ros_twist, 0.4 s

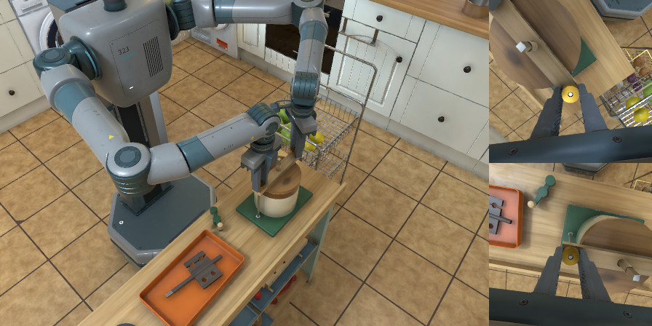R 628 -11 204, 0 0 -100, -3 100 0, 27. L 632 177 204, 0 0 -100, -86 52 0, 27. Base. Camera 1048 -582 1090, -43 51 -75, 77 64 0

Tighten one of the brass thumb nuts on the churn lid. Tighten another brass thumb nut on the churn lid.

right_twist: {linear: {x: 0.000, y: 0.000, z: 0.000}, angular: {x: 0.00, y: 0.00, z: -0.12}}
right_gripper: {position: 0.000}
left_twist: {linear: {x: 0.000, y: 0.000, z: 0.000}, angular: {x: 0.00, y: 0.00, z: 0.00}}
left_gripper: {position: 0.000}
cmd_vel: {linear: {x: 0.000, y: 0.000}, angular: {z: 0.000}}
